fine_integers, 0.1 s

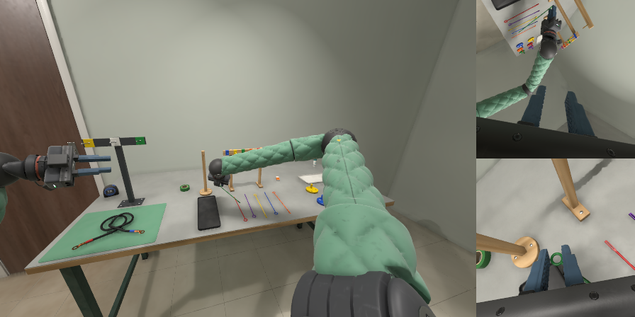R 743 -629 98, 47 -46 -76, -83 -51 -20, 19. L 748 -155 358, -22 -96 -15, 66 -26 71, 30. Camera 123 -76 544, 62 -71 -33, -75 -66 0
74294,-62941,9782,23959,-14560,10157,1907,74772,-15517,35825,17134,4834,-7278,2973

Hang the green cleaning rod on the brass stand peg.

74381,-61254,11197,25503,-15696,9844,49,74280,-18540,34464,17576,3766,-6834,2973
